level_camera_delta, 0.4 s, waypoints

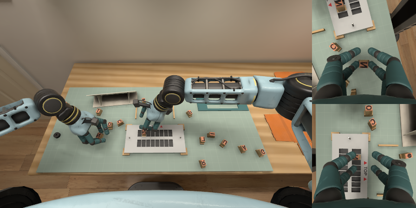R -40 542 262, -42 91 -2, -3 1 100, 33, tips 19 -25 131, 19 25 131, -19 24 131, -19 -25 131. L -214 550 205, 40 91 -11, -26 0 -97, 14, tips 19 16 131, 19 -15 130, -19 -18 132, -19 18 131. Base. Head 0 57. Camera 1429, 0 84 54, 100 0 0

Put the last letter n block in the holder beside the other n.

R611500616500488500499i500500500m500500500r500501500 L603486489509484510502t500500500i500498500m500503499r500496500 B500500500 E501500
